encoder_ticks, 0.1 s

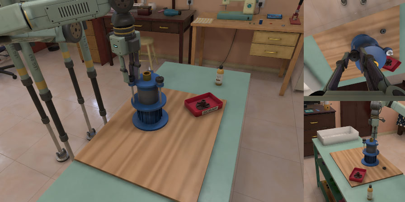R joints 65 105 -75 122 -69 94 -118, 611 -2 232, 0 0 -100, 3 100 0, 27. Torso joints 567. Base. Camera 1096 -421 572, -56 59 -58, 76 65 -6
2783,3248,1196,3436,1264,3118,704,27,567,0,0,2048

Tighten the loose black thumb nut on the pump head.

2796,3295,1172,3436,1291,3073,1027,0,567,0,0,2048
